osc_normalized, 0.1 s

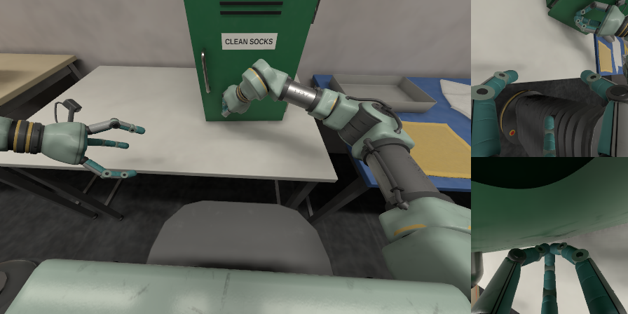R 626 69 904, 51 45 -73, -55 -48 -68, 0, tips 0 -7 146, 6 4 147, -7 4 147. L 356 298 959, 43 -61 -67, 38 -55 74, 111, tips 0 63 147, 55 -32 147, -55 -32 146. Base. Head 3 52. Camera 99 6 1277, 61 3 -79, 5 -100 0

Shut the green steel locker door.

[0.014, 0.000, -0.002, 0.000, 0.000, 0.000, 1.00, 0.000, 0.000, 0.000, 0.000, 0.000, 0.000, 0.000, 0.000, 0.000, 0.000, 0.000, 0.000, 0.000, 0.000, 0.000, -0.56, 0.000, 0.000, 0.000, 0.000, 0.000, 0.000, 0.000, 0.000, 0.000, 0.000, 0.000, 0.000, 0.000, 0.000]
